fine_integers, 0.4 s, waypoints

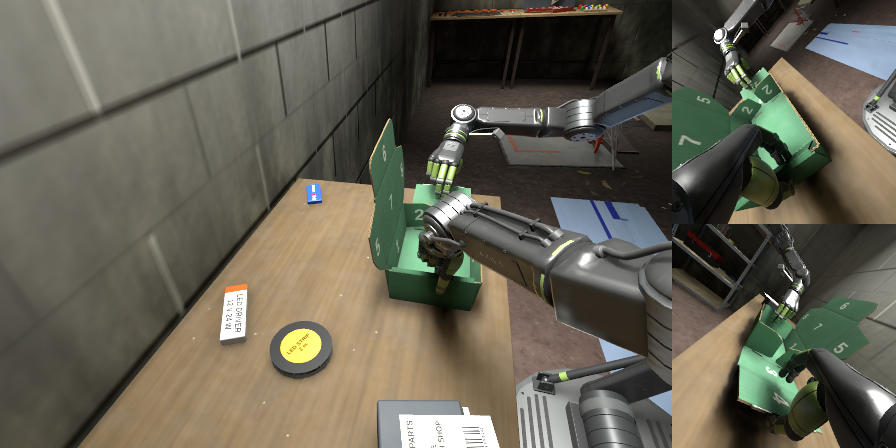R 490 -239 850, 11 39 -92, 14 91 40, 53, tips 15 12 124, 23 80 125, 6 80 125, -9 40 66, -22 39 60. L 470 106 857, 9 5 -99, -2 100 5, 24, tips 14 -29 123, 23 -67 125, 7 -68 125, -10 -41 60, -22 -40 55. Base. Camera 471 654 1356, 28 -78 -56, -95 -30 -6
49040,-23877,85022,2436,29871,6161,5334,1505,1157,12428,2334,8008,12530,637,7974,12548,-947,3993,6626,-2157,3912,5954,46993,10643,85661,-240,30510,800,2354,1427,-2863,12326,2319,-6659,12465,655,-6776,12511,-976,-4109,6018,-2163,-4046,5462,0,0,0

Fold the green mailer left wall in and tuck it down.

49141,-23029,83764,2604,30681,1089,4289,1494,1184,12429,2332,8043,12531,633,7996,12543,-969,4000,6649,-2136,3891,6038,46816,10495,84742,-396,28937,2091,764,1694,-4702,11792,2215,-5696,12263,647,-5846,12209,-983,-4120,5952,-2129,-4044,5474,-5,-3,0
